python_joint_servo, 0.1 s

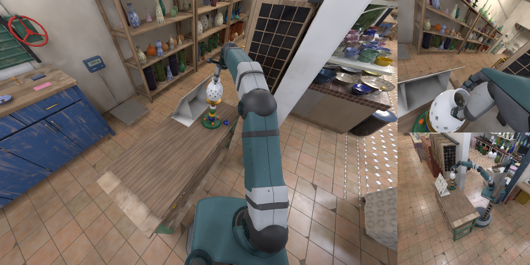R joints -11 46 48 48 16, 790 168 405, 1 17 -98, 100 -3 0, 44, tips 15 17 124, 21 75 125, 4 76 125. Torso joints 681. Base. Head 7 52. Camera 15 182 847, 61 7 -79, 12 -99 0
arm.servo_j([-0.194, 0.800, 0.838, 0.835, 0.284])
arm.gripper.move(0.044)
arm.move_thumb(0.015, 0.017, 0.124)
arm.move_index(0.021, 0.075, 0.125)
arm.move_middle(0.004, 0.076, 0.125)
torso.move(0.681)
base.move(0.000, 0.000, 0.000)
head.move(0.119, 0.903)

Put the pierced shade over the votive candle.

arm.servo_j([-0.194, 0.798, 0.900, 0.776, 0.284])
arm.gripper.move(0.029)
arm.move_thumb(0.017, 0.044, 0.117)
arm.move_index(0.020, 0.058, 0.122)
arm.move_middle(0.004, 0.067, 0.123)
